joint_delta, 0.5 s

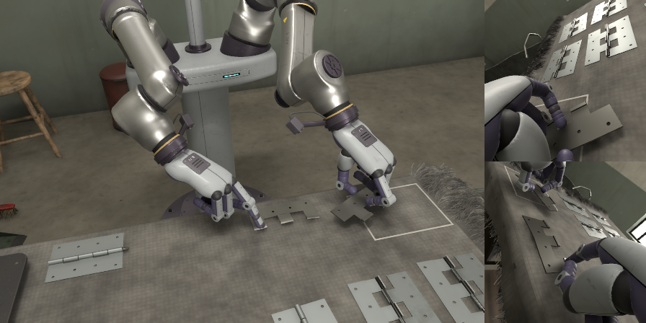R joints -8 75 38 17 35 -54, 752 -56 1, 11 11 -99, 70 70 16, 0, tips 36 85 103, 29 124 133, 5 28 83, -11 24 77. L joints -7 74 52 -73 41 84, 792 202 15, 6 3 -100, -86 -50 -7, 6, tips 17 -30 113, 25 -72 114, 5 -32 83, -11 -28 73. Camera 1321 -112 533, -80 14 -58, 21 98 -6

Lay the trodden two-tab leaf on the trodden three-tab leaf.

R499504498487503511500t500500500i500495502m500500500r500500500 L470440650406425562494t501497499i500503498m500500500r500500500
